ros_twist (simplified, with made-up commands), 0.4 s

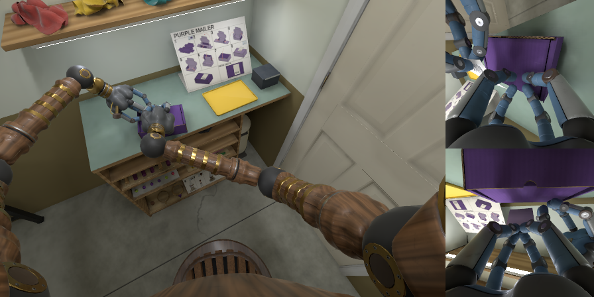R 743 183 1007, 92 5 -38, 23 72 65, 1, tips 0 -12 178, 14 -1 177, 1 9 177, -11 -1 177. L 790 266 949, 7 -57 -82, -77 48 -41, 23, tips 0 20 178, 22 0 179, 0 -22 179, -20 1 178. Base. Head -7 57. Camera 104 -6 1646, 53 -7 -84, -13 -99 0

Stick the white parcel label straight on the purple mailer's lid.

right_twist: {linear: {x: -0.003, y: 0.006, z: -0.050}, angular: {x: 0.00, y: 0.00, z: -0.04}}
right_gripper: {position: 0.000}
right_thumb: {thumb_x: 0.000, thumb_y: 0.000, thumb_z: 0.000}
right_index: {index_x: 0.000, index_y: 0.000, index_z: 0.000}
right_middle: {middle_x: 0.000, middle_y: 0.000, middle_z: 0.000}
right_ring: {ring_x: 0.000, ring_y: 0.000, ring_z: 0.000}
left_twist: {linear: {x: 0.000, y: 0.000, z: 0.000}, angular: {x: 0.00, y: 0.00, z: 0.00}}
left_gripper: {position: 0.039}
left_thumb: {thumb_x: 0.000, thumb_y: 0.007, thumb_z: 0.003}
left_index: {index_x: 0.000, index_y: 0.000, index_z: 0.000}
left_middle: {middle_x: 0.000, middle_y: 0.000, middle_z: 0.000}
left_ring: {ring_x: -0.003, ring_y: -0.002, ring_z: 0.000}
cmd_vel: {linear: {x: 0.000, y: 0.000}, angular: {z: 0.000}}
head: {pan: 0.00, tilt: 0.00}
